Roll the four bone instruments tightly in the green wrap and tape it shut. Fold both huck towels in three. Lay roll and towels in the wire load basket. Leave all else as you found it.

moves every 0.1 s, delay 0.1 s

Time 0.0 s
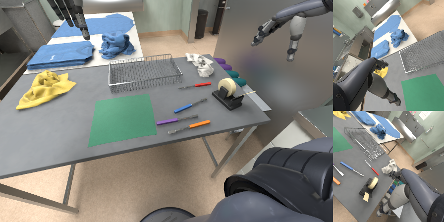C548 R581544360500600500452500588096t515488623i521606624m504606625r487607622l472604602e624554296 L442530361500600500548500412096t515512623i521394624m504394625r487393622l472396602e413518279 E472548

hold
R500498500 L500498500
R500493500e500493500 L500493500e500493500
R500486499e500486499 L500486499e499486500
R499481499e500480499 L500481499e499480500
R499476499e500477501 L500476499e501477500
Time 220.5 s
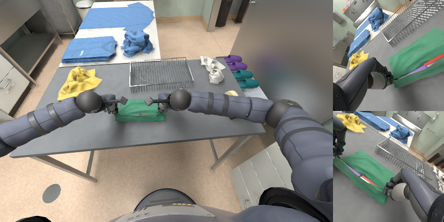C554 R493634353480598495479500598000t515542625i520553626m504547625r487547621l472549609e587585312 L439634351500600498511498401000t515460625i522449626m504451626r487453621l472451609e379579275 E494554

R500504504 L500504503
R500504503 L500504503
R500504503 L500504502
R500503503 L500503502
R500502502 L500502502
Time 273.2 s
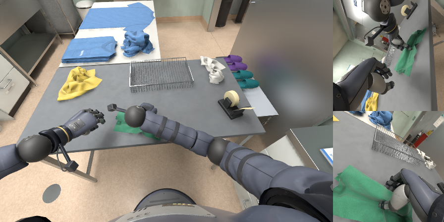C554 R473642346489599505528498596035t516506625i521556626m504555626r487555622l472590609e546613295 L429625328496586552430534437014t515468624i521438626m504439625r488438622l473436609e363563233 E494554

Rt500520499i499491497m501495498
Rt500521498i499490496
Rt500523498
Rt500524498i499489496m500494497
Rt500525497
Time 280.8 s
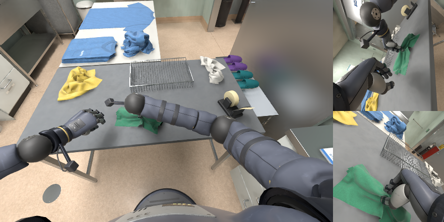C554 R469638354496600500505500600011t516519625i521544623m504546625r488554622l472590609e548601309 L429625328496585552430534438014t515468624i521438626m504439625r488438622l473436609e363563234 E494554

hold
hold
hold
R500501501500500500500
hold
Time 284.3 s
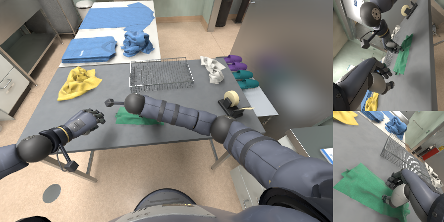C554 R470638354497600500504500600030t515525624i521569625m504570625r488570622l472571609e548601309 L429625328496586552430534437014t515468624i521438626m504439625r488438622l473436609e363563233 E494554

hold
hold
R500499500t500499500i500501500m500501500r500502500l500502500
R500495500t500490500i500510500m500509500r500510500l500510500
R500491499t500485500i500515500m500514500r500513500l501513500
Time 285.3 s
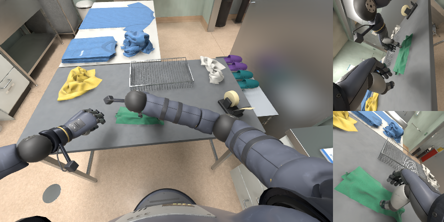C554 R471631353494600505503495600060t515509624i521584625m504584625r488584622l473586609e552600309 L429625328496586552430534437014t515468624i521438626m504439625r488438622l473436609e363563233 E494554

R507491495505499504500
R506492495504500504500
R505492496504500503500
R504494497504499502500
R503496498
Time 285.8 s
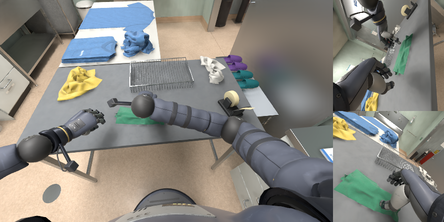C554 R474626351488598514503487599060t515509624i521584625m504584625r488584622l473587609e558602308 L429625328496586552430534437014t515468624i521438626m504439625r488438622l473436609e363563233 E494554

R502498499501500501500e504498502
hold
R500500500
hold
Rt500505500i500495500m500496500r500496500l500496500
Rt500506500m500495500r500495500l500495500
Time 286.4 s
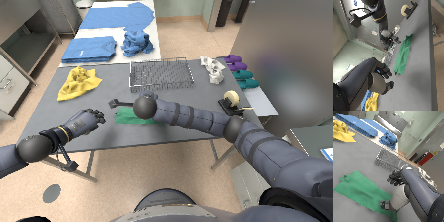C554 R474626351487598515503486599058t515510624i521583625m504583625r488584622l473586609e559601309 L429625328496586552430534437014t515468624i521438626m504439625r488438622l473436609e363563233 E494554

R500501499499500500500t500506500i500495500m500495500r500495500l500495500
R499501499t500505500i500495500m500495500r500495500l500495500
R498501499498501499500t500504500i500495500m500495500r500495500l500495500
Rt500504500i500495500m500495500r500495500l500495500
R499500499498500500500t500503500i500496500m500495500r500495500l500495500
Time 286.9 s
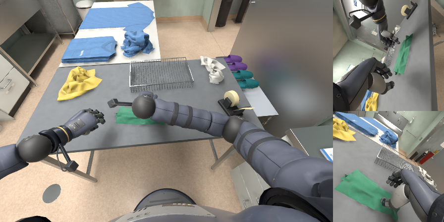C554 R474626350488598512503488599042t515518624i521575625m504575625r488575622l472577609e557601309 L429625328496586552430534437014t515468624i521438626m504439625r488438622l473436609e363563233 E494554

R499501499498500500500t500504500i500496500m500495500r500495500l500495500
R498502499498501500500t500504500i500496500m500495500r500495500l500495500
R498501499498501500500t500504500i500496500m500495500r500495500l500495500
R499501499t500504500i500496500m500495500r500495500l500495500
R499501499498500499500t500504500i500496500m500495500r500495500l500495500
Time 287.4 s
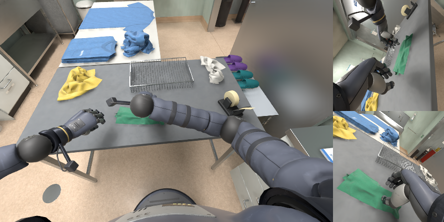C554 R473627349488599509504491600030t515523624i521569625m504567625r488568622l472569609e556601309 L429625328496586552430534437014t515468624i521438626m504439625r488438622l473436609e363563233 E494554

R499501499t500504500i500496500m500495500r500495500l500495500
R499500499498501500500t500504500i500496500m500495500r500495500l500495500
R499501499498501500500t500504500i500496500m500495500r500495500l500495500
R498501499498500500500t500504500i500496500m500495500r500495500l500495500
R498501499498500500500t500505500i500496500m500495500r500495500l500495500
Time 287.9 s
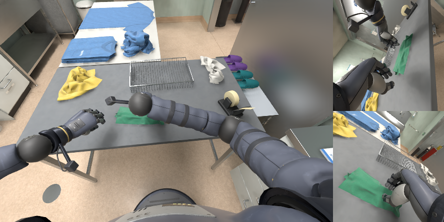C554 R472627349489599505505495600017t515529624i521563625m504559625r488560622l472561609e554601309 L429625328496586552430534437014t515468624i521438626m504439625r488438622l473436609e363563233 E494554

R499501499t500505500i500496500m500495500r500495500l500495500
R499501499498501499500t500505500i500496500m500495500r500495500l500494500
R499501498t500505500i500496500m500494500r500495500l501495500
R498500499498501500500t500505500i500495500r500496500
R498501499t500505500i500495500
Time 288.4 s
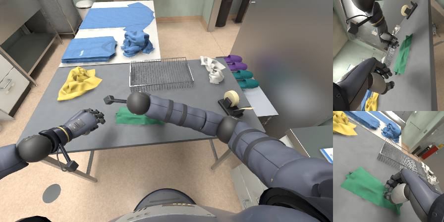C554 R471628348489599502506499600003t515536624i521556625m504551626r488552622l473554609e553601309 L429625328496586552430534437014t515468624i521438626m504439625r488438622l473436609e363563233 E494554

R499501499498500500500t500505500i500495500
R499501499t500505500i500495500
R499501499498500500500t500503499i500498499m500499499
R498501499498501499500t500508497i500496498m501498499
R498501499498501499500t501511496i500494498m501497499
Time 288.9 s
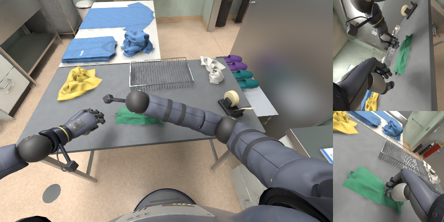C554 R471629347490599499507502600000t515541624i521552625m504550625r488551622l473553609e551601309 L429625328496586552430534437014t515468624i521438626m504439625r488438622l473436609e363563233 E494554

Rt500504499i500497499m500499500
R500501499498500500500
R499501498498501500500
R499501498498501500500
R498501499
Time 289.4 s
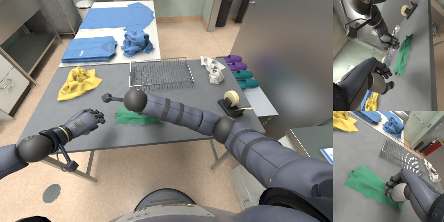C554 R470629347490599495508505600000t515542624i521552625m504549625r488551622l473553609e550601308 L429625328496586552430534437014t515468624i521438626m504439625r488438622l473436609e363563233 E494554

R498501499498500500500
R498501499498500499500
R499501499498501499500
R499501499
R499501499498500500500
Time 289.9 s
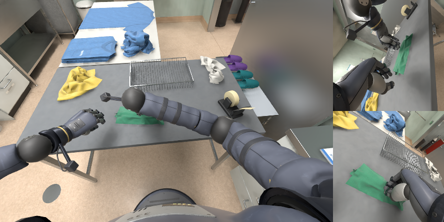C554 R469630346491599492509508599000t515542624i521552625m504549625r488551622l473553609e548601308 L429625328496586552430534437014t515468624i521438626m504439625r488438622l473436609e363563233 E494554

R499501499498500500500
R499500499498501500500
R499501499498501500500
R499501499
R499502499498500499500
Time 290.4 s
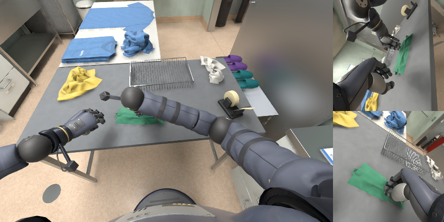C554 R468630345491599489510512599000t515542624i521552625m504549625r488551622l473553609e547601308 L429625328496586552430534437014t515468624i521438626m504439625r488438622l473436609e363563233 E494554

R499502500
R499502500499500500500
R499503500
R499505499
R500505499
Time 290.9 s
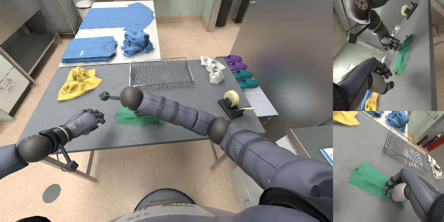C554 R468632345492599487510514599000t515542624i521552625m504549625r488551622l473553609e546601308 L429625328496586552430534437014t515468624i521438626m504439625r488438622l473436609e363563233 E494554

R500505500
R500505501
R500505500
R500504500
R500503500
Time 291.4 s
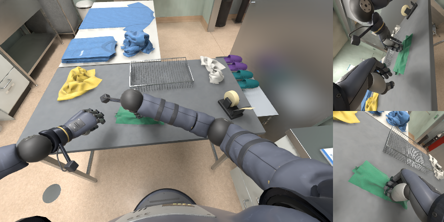C554 R468635345492599487510514599000t515542624i521552625m504549625r488551622l473553609e546602307 L429625328496586552430534437014t515468624i521438626m504439625r488438622l473436609e363563233 E494554

R500503500
hold
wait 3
R501500501
R501501502
R500501503
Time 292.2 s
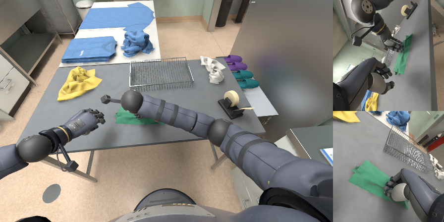C554 R468636346492599487510514599000t515542624i521552625m504549625r488551622l473553609e546602307 L429625328496586552430534437014t515468624i521438626m504439625r488438622l473436609e363563233 E494554

R500501504
R500501504
R500502504
R500502503e501497503
R501501503
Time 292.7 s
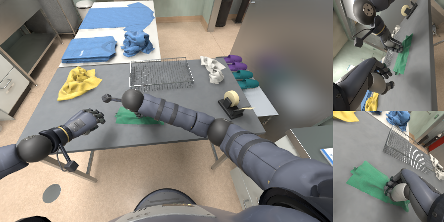C554 R468636348492599487510514599000t515542624i521552625m504549625r488551622l473553609e546602307 L429625328496586552430534437014t515468624i521438626m504439625r488438622l473436609e363563233 E494554

R501501504
R501501504
R500501503
R500501503
R500500503
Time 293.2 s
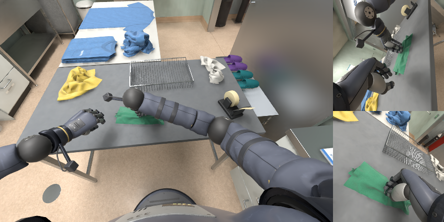C554 R468637349492599487510514599000t515542624i521552625m504549625r488551622l473553609e546601308 L429625328496586552430534437014t515468624i521438626m504439625r488438622l473436609e363563233 E494554

R501500503
R501500502
Rt501505498i500496499m500496499r500495500l500496500
R500500501t501510497i499494498m501495499
Rt501511496
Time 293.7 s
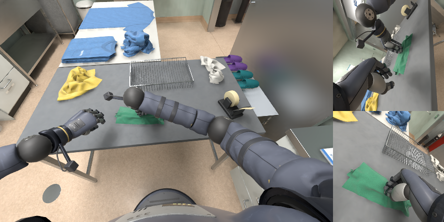C554 R468637350492599487510514599000t515542624i521552626m504548625r488549622l472551609e546601308 L429625328496586552430534437014t515468624i521438626m504439625r488438622l473436609e363563233 E494554

R500500500m501496498
Ri500493497m500496498
hold
hold
hold
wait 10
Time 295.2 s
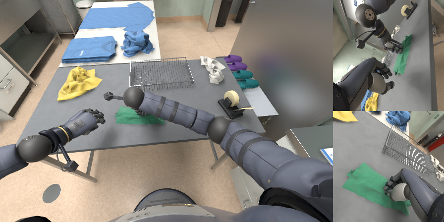C554 R468637351492599487510514599000t515543624i522552625m504547625r488547622l473549609e546601308 L429625328496586552430534437014t515468624i521438626m504439625r488438622l473436609e363563233 E494554

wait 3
Rt500503499i499497499m500502499r500504500l500504500
Rt500502499i499498499
R500501500t500502499
R501502501t501505499i499496499m500496500r500498500l500497500
R501503501t501510497i499493498m500495499
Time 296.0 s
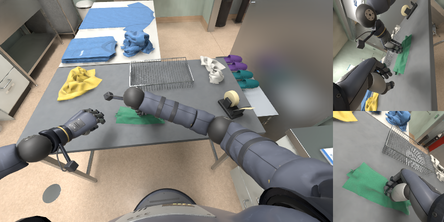C554 R468638351492599487510514599000t515542624i521553625m504549625r488550622l472552609e546601308 L429625328496586552430534437014t515468624i521438626m504439625r488438622l473436609e363563233 E494554

R501503502
R500503502t501511496i500493497m501496498
R500503501i500493497
R500503501
hold
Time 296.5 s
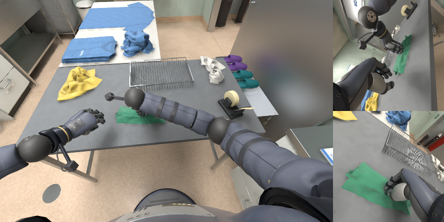C554 R468639352492599487510514599000t515543624i521552625m504547625r488547622l473549609e546601308 L429625328496586552430534437014t515468624i521438626m504439625r488438622l473436609e363563233 E494554

R500502500
hold
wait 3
R500501500
R501500501
R501500502499501500500
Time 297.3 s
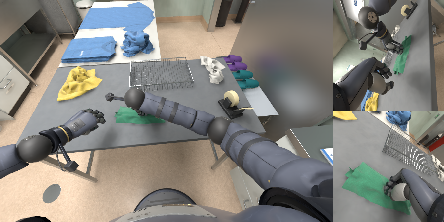C554 R468639352492599487510514599000t515543624i522552625m504547625r488547622l473549609e546601308 L429625328496586552430534437014t515468624i521438626m504439625r488438622l473436609e363563233 E494554

R500499503
R500498503
R501498503
R501498503
R501498503
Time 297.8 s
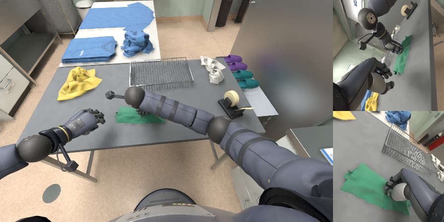C554 R469639353492599486511514598000t515543624i522552625m504547625r488547622l473549609e546600308 L429625328496586552430534437014t515468624i521438626m504439625r488438622l473436609e363563233 E494554

R500498503
R500499503
R500499503
R501500503
R501500503
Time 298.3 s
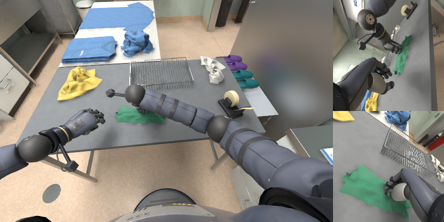C554 R469638355492599486511514598000t515543624i522552625m504547625r488547622l473549609e546600309 L429625328496586552430534437014t515468624i521438626m504439625r488438622l473436609e363563233 E494554

R501499503
R500499503
hold
R500500502
hold
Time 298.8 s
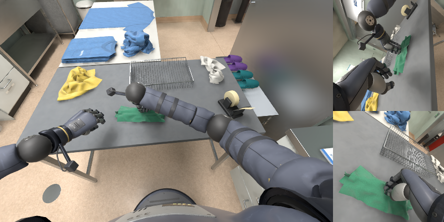C554 R469638356492599486511514598000t515543624i522552625m504547625r488547622l473549609e545599309 L429625328496586552430534437014t515468624i521438626m504439625r488438622l473436609e363563233 E494554

hold
hold
hold
hold
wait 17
R500490499
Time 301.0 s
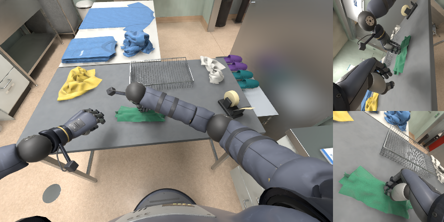C554 R469638357492599486511514598000t515543624i522552625m504547625r488547622l473549609e545599309 L429625328496586552430534437014t515468624i521438626m504439625r488438622l473436609e363563233 E494554

R501481496501500500500t501506497i499496498m500500499r499503500l499503500
R501482491507499499500t500495500i500506500m499512502r500508500l498511501
R503490486512499498500t500484501i500510500m500515501r500518500l499517501
R503495482515499497500t500482501i500513501m500516501r500519500l500518500
R503496482516499498500i500512500m500512499l501510499
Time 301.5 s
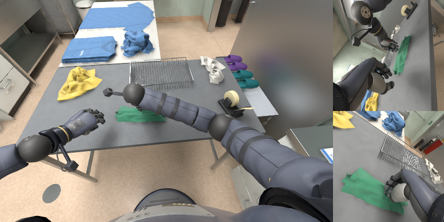C554 R470632353493600496510505599003t515539624i521557625m504556626r488555622l471559610e547599309 L429625328496586552430534437014t515468624i521438626m504439625r488438622l473436609e363563233 E494554

R503497482516499498500l501506499e508504497
R503498482516499497500
R501500483516499497500
R501503484515499498500
R500505484515499498500
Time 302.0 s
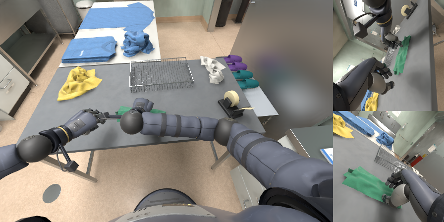C554 R471630344498596529507471595028t515525624i521568625m504568625r487569622l472570609e551603307 L429625328496586552430534437014t515468624i521438626m504439625r488438622l473436609e363563233 E494554

R500507484516499497500
R500507484516500497500
R499507485515500498500
R499507485514499498500
R500506487513499498500e497511487
